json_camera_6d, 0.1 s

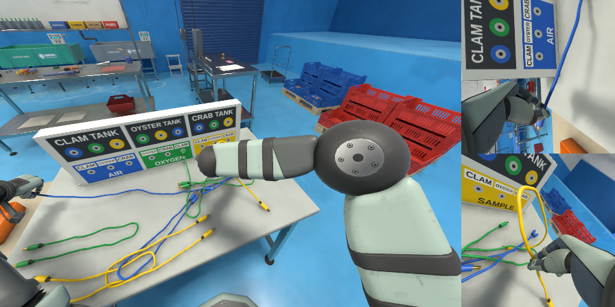R 6 77 577, -12 66 74, 57 -57 60, 0, tips 12 35 106, 14 45 106, 6 38 53, -8 36 47. L -676 139 531, -55 54 64, -14 69 -71, 0, tips 14 -32 105, 13 -47 106, 6 -38 53, -9 -35 47. Base. Head 7 41. Camera 1369, 0 -75 -66
{"right": {"position": [0.006, 0.077, 0.577], "rotation": [-0.814, -0.495, 0.303, 0.567, -0.567, 0.597], "gripper": 0.000, "thumb": [0.012, 0.035, 0.106], "index": [0.014, 0.045, 0.106], "middle": [0.006, 0.038, 0.053], "ring": [-0.008, 0.036, 0.047]}, "left": {"position": [-0.676, 0.139, 0.531], "rotation": [0.826, 0.475, 0.303, -0.137, 0.692, -0.709], "gripper": 0.000, "thumb": [0.014, -0.032, 0.105], "index": [0.013, -0.047, 0.106], "middle": [0.006, -0.038, 0.053], "ring": [-0.009, -0.035, 0.047]}, "base": [0.000, 0.000, 0.000], "head": [0.116, 0.723]}

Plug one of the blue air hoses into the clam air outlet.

{"right": {"position": [0.008, 0.085, 0.591], "rotation": [-0.882, -0.393, 0.260, 0.461, -0.608, 0.646], "gripper": 0.000, "thumb": [0.016, 0.063, 0.094], "index": [0.019, 0.018, 0.093], "middle": [0.006, 0.037, 0.053], "ring": [-0.008, 0.036, 0.047]}, "left": {"position": [-0.676, 0.139, 0.531], "rotation": [0.826, 0.475, 0.303, -0.138, 0.692, -0.709], "gripper": 0.000, "thumb": [0.016, -0.057, 0.094], "index": [0.018, -0.022, 0.094], "middle": [0.006, -0.037, 0.053], "ring": [-0.009, -0.035, 0.047]}, "base": [0.000, 0.000, 0.000], "head": [0.116, 0.723]}
